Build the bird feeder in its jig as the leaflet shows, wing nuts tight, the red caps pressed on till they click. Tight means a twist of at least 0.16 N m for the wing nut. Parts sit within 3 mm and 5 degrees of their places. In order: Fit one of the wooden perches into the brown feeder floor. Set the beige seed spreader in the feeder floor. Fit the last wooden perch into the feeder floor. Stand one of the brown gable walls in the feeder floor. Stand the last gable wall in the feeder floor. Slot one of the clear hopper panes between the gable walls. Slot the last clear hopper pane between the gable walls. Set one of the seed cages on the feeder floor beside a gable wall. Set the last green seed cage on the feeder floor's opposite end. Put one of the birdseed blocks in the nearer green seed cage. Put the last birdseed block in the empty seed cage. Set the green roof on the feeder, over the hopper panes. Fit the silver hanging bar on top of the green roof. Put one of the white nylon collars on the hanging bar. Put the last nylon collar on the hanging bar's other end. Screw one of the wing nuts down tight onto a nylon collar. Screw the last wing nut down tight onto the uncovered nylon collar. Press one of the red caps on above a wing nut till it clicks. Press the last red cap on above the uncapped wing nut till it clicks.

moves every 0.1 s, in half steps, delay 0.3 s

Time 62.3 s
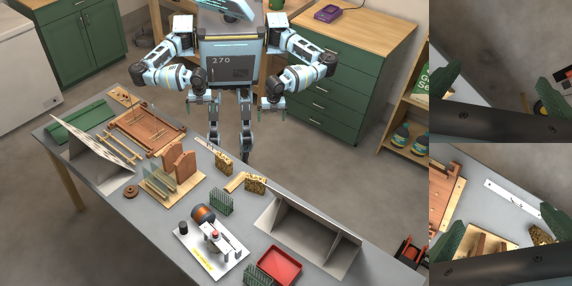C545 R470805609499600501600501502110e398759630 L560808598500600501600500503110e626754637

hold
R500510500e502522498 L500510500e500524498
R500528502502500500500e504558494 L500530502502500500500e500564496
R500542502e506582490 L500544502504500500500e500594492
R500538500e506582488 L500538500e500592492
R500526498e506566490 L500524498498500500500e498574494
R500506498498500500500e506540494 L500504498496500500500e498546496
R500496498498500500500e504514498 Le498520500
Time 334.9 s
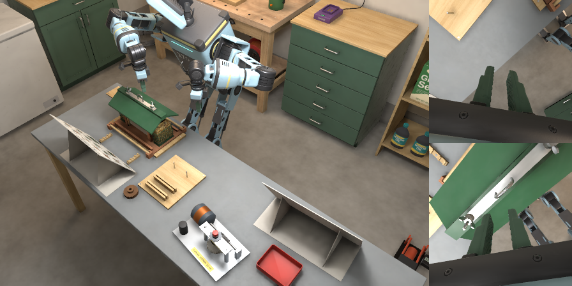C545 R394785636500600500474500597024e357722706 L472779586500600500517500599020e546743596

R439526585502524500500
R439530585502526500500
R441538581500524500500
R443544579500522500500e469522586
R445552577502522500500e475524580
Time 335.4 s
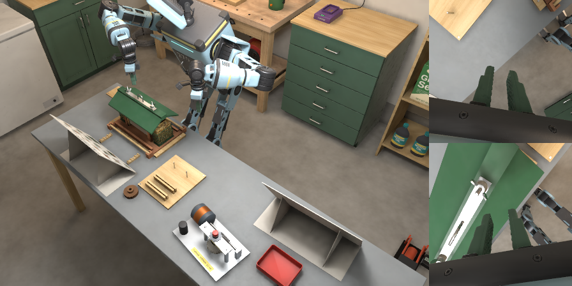C545 R377792660500600500498500600024e343724730 L472779586500600500517500599020e546743596

R447558571502522500500
R453568565502520500500
R457578562500518500500
R459580558500516500500
R459582556500516500500e489558556
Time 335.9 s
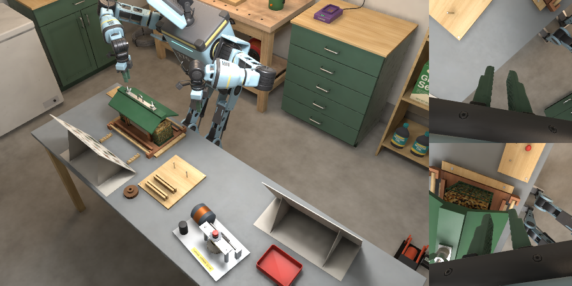C545 R363806681500600500520499598024e336732752 L472779586500600500517500599020e546743596

R461584556500516502500e491564554
R461584554500516502500e497570556 Le498504498
R461580552500516500500e501560556
R463574548500514500500e505552548 Le500496500
R474560538500510500500e506540536
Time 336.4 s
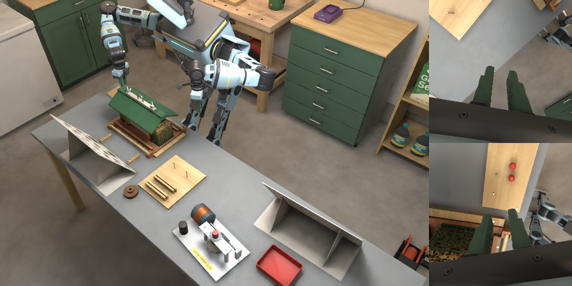C545 R352829697500600501535499594024e334749768 L472779586500600500517500599020e546744596

R482538524500508502500e504518522
R492522514
hold
hold
R500520500
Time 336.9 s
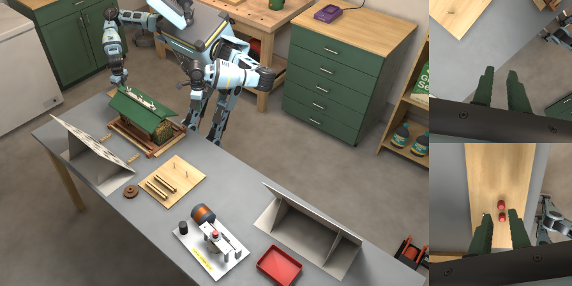C545 R345844707500600501545499589024e335758776 L472779586500600500517500599020e546744596

R500538500
R500540500500500498500
R500530498
R500516500
hold
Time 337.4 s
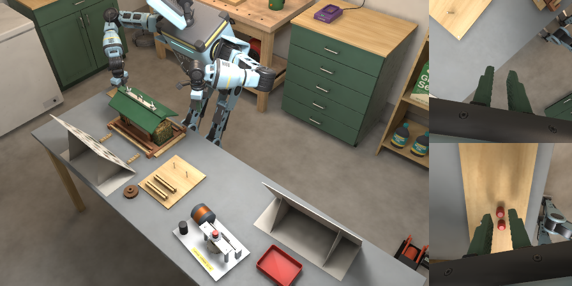C545 R344850707500600501545499589024e334760774 L472779586500600500517500599020e546744596

hold
R500500500500500500483
hold
hold
hold
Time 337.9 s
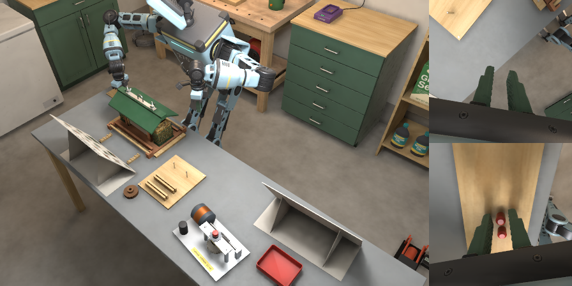C545 R344853707501600501545499589024e334761774 L472779586500600500517500599020e546744596

hold
hold
R500478500
R502454500
R504430494500494500500
R506418484500486500500e502466506
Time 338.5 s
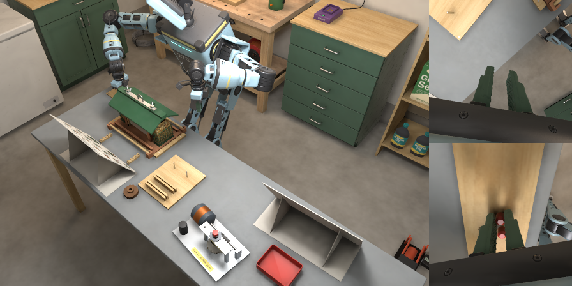C545 R344851707501600501545499589013e334760774 L472779586500600500517500599020e546744596

R512424472500476500500e498466488
R518440462500468500500
R520450460500464500500
R518452458500462500500
R518452458500462500500
